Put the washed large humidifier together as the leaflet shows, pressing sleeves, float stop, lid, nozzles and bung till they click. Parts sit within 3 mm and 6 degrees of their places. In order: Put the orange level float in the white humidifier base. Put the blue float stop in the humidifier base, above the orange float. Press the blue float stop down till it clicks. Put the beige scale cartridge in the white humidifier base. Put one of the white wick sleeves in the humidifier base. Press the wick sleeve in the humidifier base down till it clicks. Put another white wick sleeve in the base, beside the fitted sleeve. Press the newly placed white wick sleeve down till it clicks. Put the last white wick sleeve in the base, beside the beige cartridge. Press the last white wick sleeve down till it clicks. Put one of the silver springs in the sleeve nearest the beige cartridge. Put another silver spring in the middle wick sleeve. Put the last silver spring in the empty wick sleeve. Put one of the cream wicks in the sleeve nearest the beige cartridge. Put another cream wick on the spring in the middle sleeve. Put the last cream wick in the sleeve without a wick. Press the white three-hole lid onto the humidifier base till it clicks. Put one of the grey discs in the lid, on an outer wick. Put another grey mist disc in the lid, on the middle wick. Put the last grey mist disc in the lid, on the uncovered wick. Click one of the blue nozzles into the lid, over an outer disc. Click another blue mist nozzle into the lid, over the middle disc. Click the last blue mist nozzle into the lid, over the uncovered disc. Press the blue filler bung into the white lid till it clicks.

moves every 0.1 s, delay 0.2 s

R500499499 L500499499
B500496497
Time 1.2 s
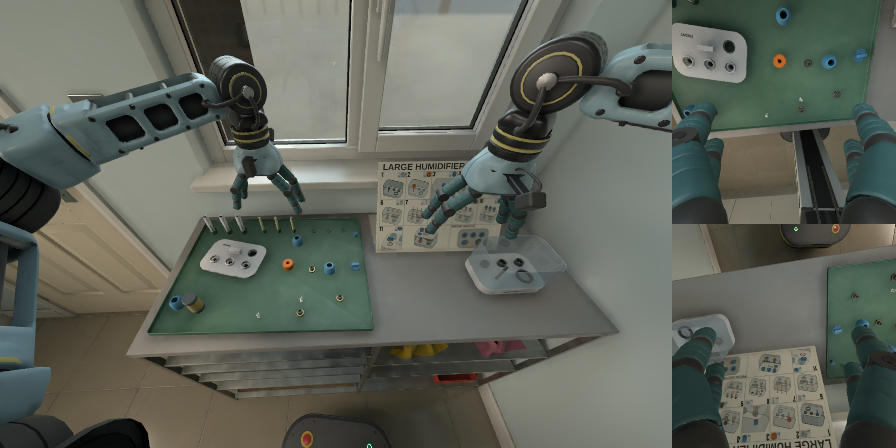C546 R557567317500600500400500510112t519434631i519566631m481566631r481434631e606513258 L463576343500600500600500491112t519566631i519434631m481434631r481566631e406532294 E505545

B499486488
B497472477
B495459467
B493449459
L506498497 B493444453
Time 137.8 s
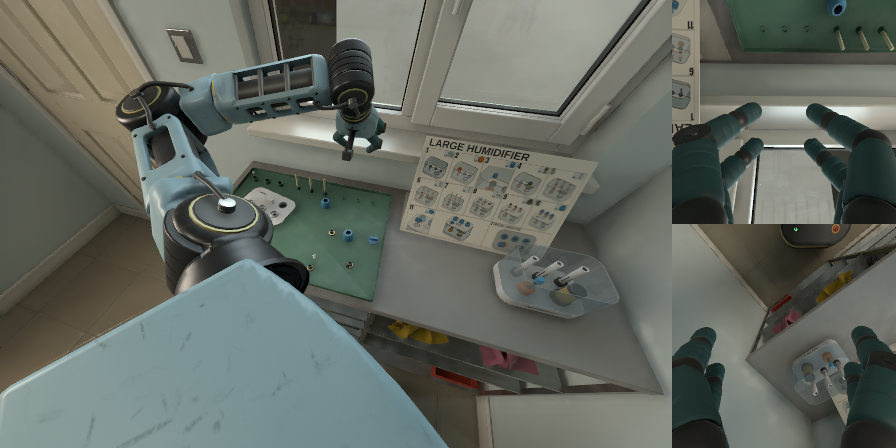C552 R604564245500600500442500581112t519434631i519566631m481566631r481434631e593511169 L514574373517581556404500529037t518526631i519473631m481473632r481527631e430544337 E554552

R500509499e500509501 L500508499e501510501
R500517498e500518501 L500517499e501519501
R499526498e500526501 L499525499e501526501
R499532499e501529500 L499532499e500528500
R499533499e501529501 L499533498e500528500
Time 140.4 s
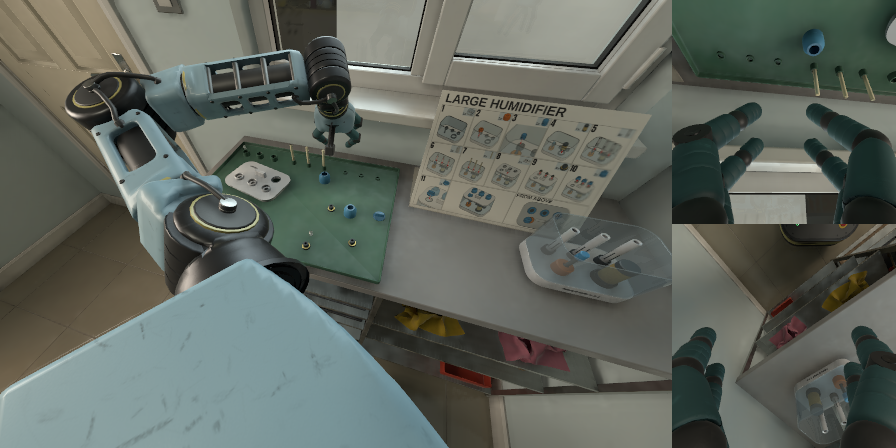C552 R605564245500600500442500581112t519434631i519566631m481566631r481434631e593511169 L499575380508581558401500512037t518526631i519473631m481473632r481527631e421538329 E554552

L436502526499479501500e486493480
L436503526499479501500
L436503526500479500500
L436503527500480500500
L436503527500480500500
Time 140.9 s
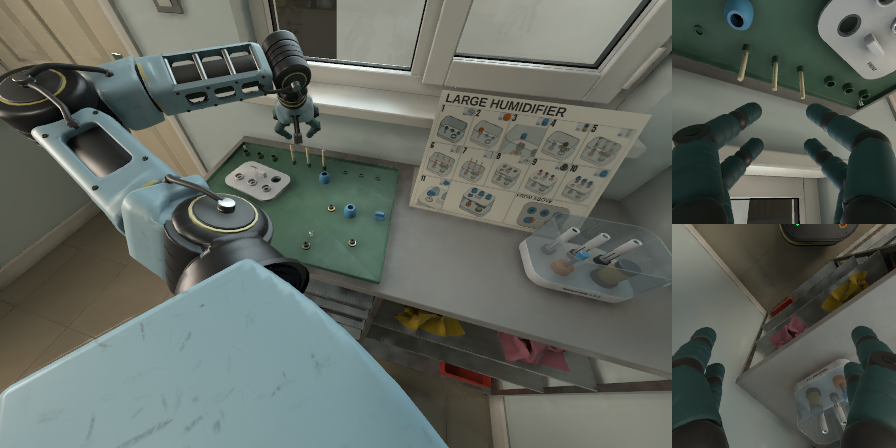C552 R605564245500600500442500581112t519434631i519566631m481566631r481434631e593511169 L472576392490582556401500483037t518526631i519473631m481473632r481527631e413533318 E554552

L437505528500479500500
L439510530500479501500
L441515532500479501500
L446522535500480501500
L450528537500481500500
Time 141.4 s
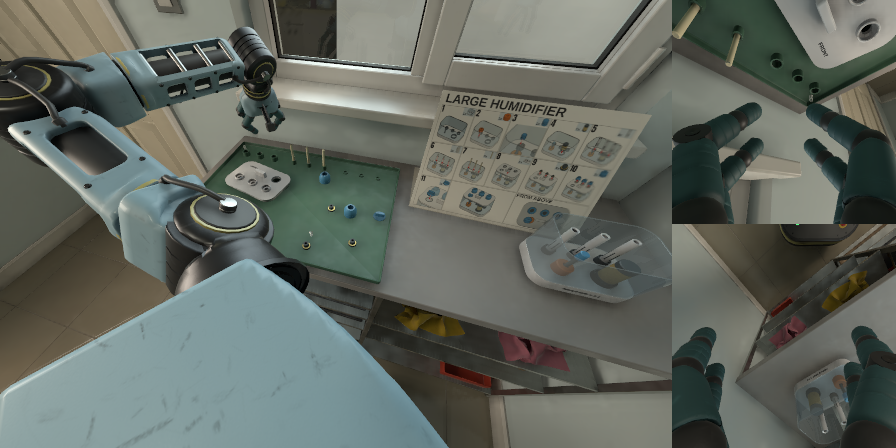C552 R605564245500600500442500581112t519434631i519566631m481566631r481434631e593511169 L445578404475583550411501455037t518526631i519473631m481473632r481527631e412531316 E554552

L457534539500482500500
L463538540501483501500
L472540537501485501500
L479538533501487501500
L486530525501490501500
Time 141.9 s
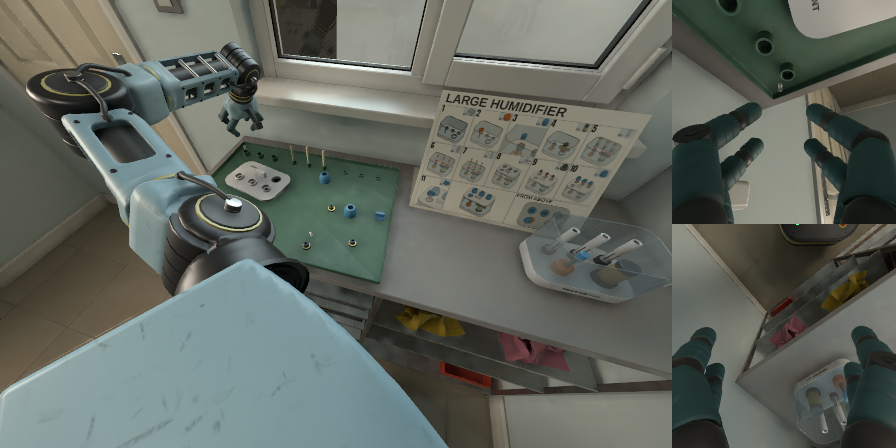C552 R605564245500600500442500581112t519434631i519566631m481566631r481434631e593511169 L424590420463584540426500432037t518526631i519473631m481473632r481527631e419536326 E554552

L491521516501493501500
L496512508
hold
hold
hold
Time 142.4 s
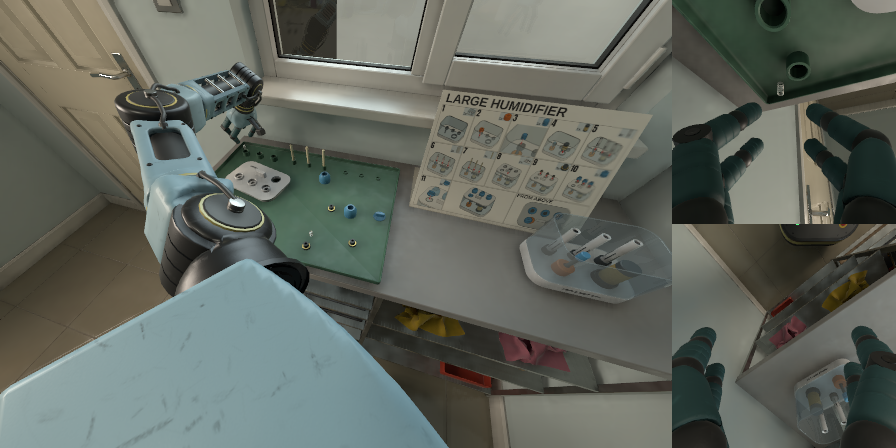C552 R605564245500600500442500581112t519434631i519566631m481566631r481434631e593511168 L417602430457583535437500423037t518526631i519473631m481473632r481527631e429545336 E554552

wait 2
L501499499
L502499499
hold
L501499499
hold
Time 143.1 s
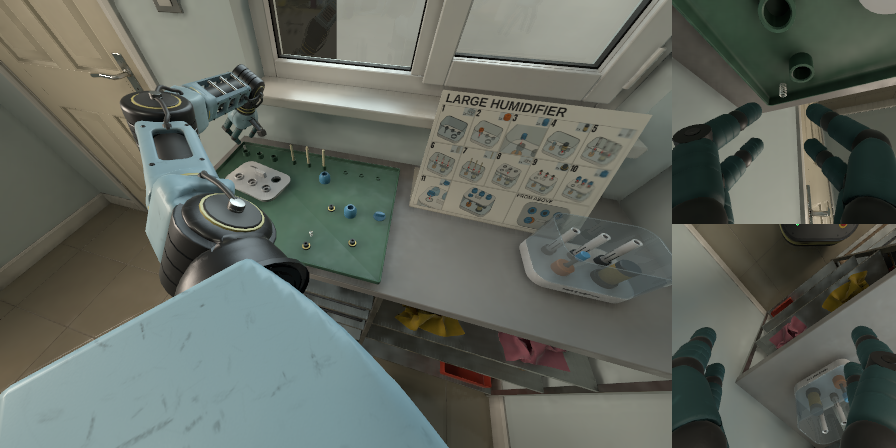C552 R605564245500600500442500581112t519434631i519566631m481566631r481434631e593511169 L418603430457583535437500423037t518526631i519473631m481473632r481527631e429546336 E554552

hold
L494505504t500494500i500505500m500506500r500495500
L488511508
L484518511500499500500t500494500i500505500m500506500r500495500
L485521511t500494500i500505500m500506500r500495500
L490520507t500494500i500505500m500506500r500495500
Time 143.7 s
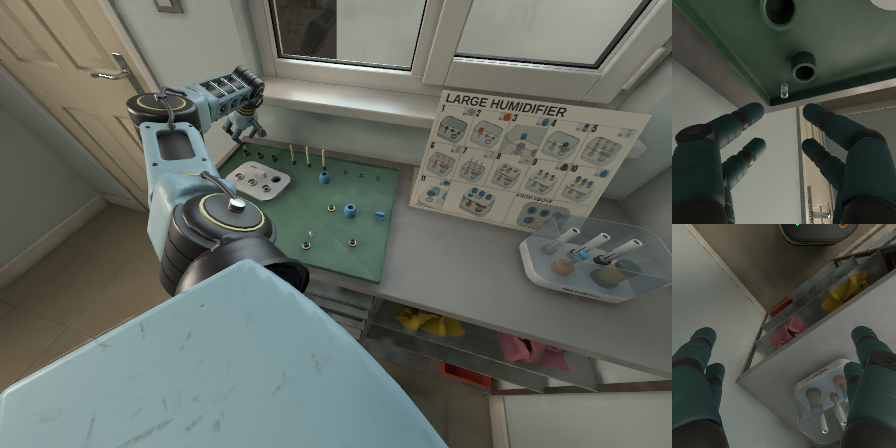C552 R605564245500600500442500581112t519434631i519566631m481566631r481434631e593511169 L417604432457583535437500423030t518522631i519476631m481476632r481524631e431547337 E554552

L495516503501500500500t500494500i500505500m500506500r500495500
L498510500t500494500i500505500m500506500r500495500
Lt500494500i500505500m500506500r500495500
L499502498t500494500i500505500m500506500r500495500
Lt501494500i500505500m500506500r500495500
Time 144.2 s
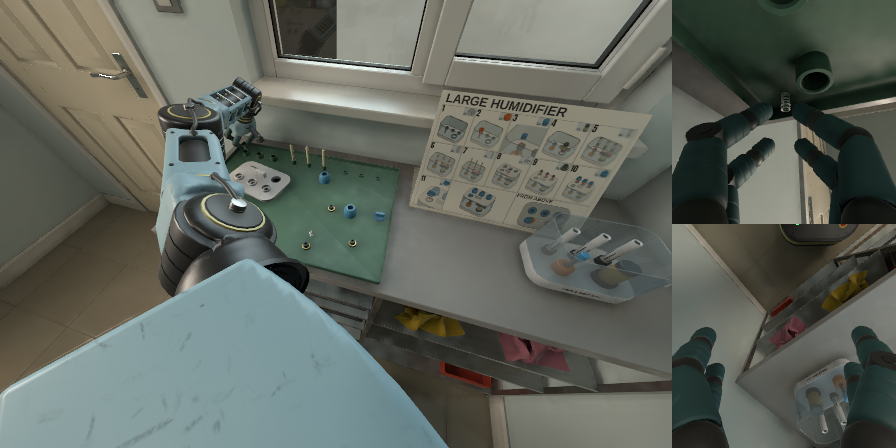C552 R605564245500600500442500581112t519434631i519566631m481566631r481434631e593511168 L413612435457583535437500422014t518513632i519483631m481485632r481517631e436552340 E554552

Lt501494500i500505500m500506500r500495500
Lt500499500i500501500m500506500r500495500
Lt500500499i500500499r500495500
L500500499r500495500
Lt500495498i500505498m500503498r500498499
